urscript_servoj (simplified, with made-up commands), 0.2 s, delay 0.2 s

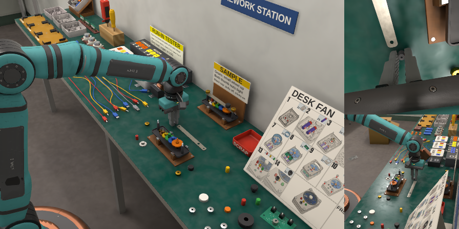R joints 17 8 105 0 66 -92, 685 -194 817, 0 0 -100, -96 26 0, 12. Camera -124 -869 1639, 61 52 -60, 64 -76 0
servoj([0.3006, 0.1444, 1.8388, -0.0005, 1.1569, -1.6042])
rq_move(228)

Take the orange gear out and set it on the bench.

servoj([0.3033, 0.1361, 1.8237, -0.0006, 1.1815, -1.6067])
rq_move(200)
